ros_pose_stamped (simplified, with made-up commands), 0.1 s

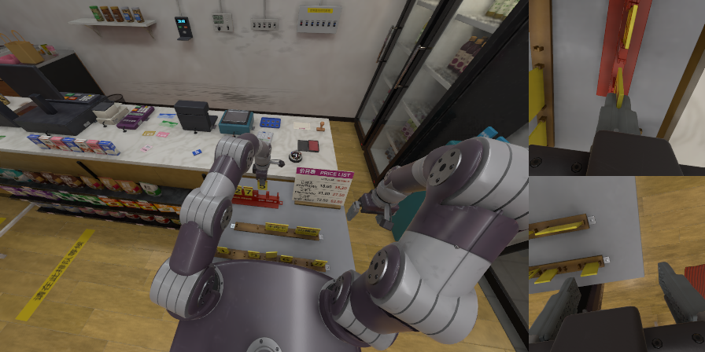R 344 -320 325, 1 0 -100, 0 -100 0, 94. L 562 78 196, 0 1 -100, 100 -1 0, 4. Base. Camera 20 7 917, 63 7 -78, 11 -99 0
right_pose: {position: {x: 0.3441, y: -0.3202, z: 0.3249}, orientation: {x: -1.000, y: 0.000, z: -0.004, w: 0.000}}
right_gripper: {position: 0.0940}
left_pose: {position: {x: 0.5615, y: 0.0783, z: 0.1955}, orientation: {x: -0.712, y: -0.703, z: -0.002, w: 0.002}}
left_gripper: {position: 0.0037}
base: {forward: 0.0000, left: 0.0000, turn_left: 0.000}

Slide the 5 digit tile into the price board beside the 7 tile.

right_pose: {position: {x: 0.3441, y: -0.3200, z: 0.3249}, orientation: {x: -1.000, y: 0.000, z: -0.004, w: 0.000}}
left_pose: {position: {x: 0.5627, y: 0.0775, z: 0.1816}, orientation: {x: -0.712, y: -0.703, z: -0.004, w: -0.001}}
left_gripper: {position: 0.0000}
base: {forward: 0.0001, left: 0.0000, turn_left: 0.000}
